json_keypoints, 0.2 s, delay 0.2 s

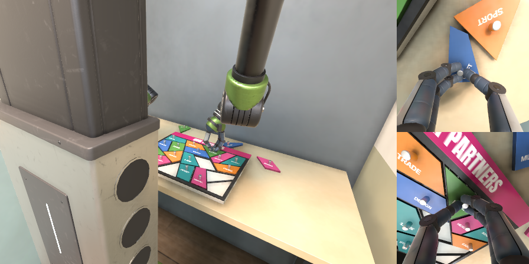R 476 -16 844, 1 -2 -100, 74 -67 2, 0, tips 0 -9 145, 12 5 146, -12 9 147. L 351 357 826, 0 0 -100, -66 75 0, 0, tips 0 8 145, 12 -11 147, -12 -7 146. Base. Camera -284 -296 1267, 83 40 -40, 46 -88 8
{"right": {"points": [475.1, -13.4, 963.5, 468.5, -9.1, 843.3, 483.2, -22.5, 843.7], "thumb": [0.0, -9.0, 145.2], "index": [11.5, 4.7, 146.4], "middle": [-11.5, 9.2, 146.6]}, "left": {"points": [350.8, 357.1, 946.4, 344.6, 364.7, 826.4, 357.8, 349.5, 826.4], "thumb": [0.0, 8.3, 145.1], "index": [11.5, -11.1, 146.6], "middle": [-11.5, -6.6, 146.2]}, "base": [0.0, 0.0, 0.000]}

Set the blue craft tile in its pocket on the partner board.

{"right": {"points": [476.0, -13.6, 962.7, 469.4, -9.2, 842.6, 484.1, -22.7, 842.9], "thumb": [0.0, -5.6, 144.0], "index": [11.5, 2.6, 145.5], "middle": [-11.5, 5.7, 145.3]}, "left": {"points": [350.4, 357.4, 965.4, 344.3, 365.0, 845.4, 357.5, 349.9, 845.4], "thumb": [0.0, 4.8, 143.9], "index": [11.5, -8.5, 145.9], "middle": [-11.5, -4.1, 145.4]}, "base": [0.1, 0.0, 0.000]}
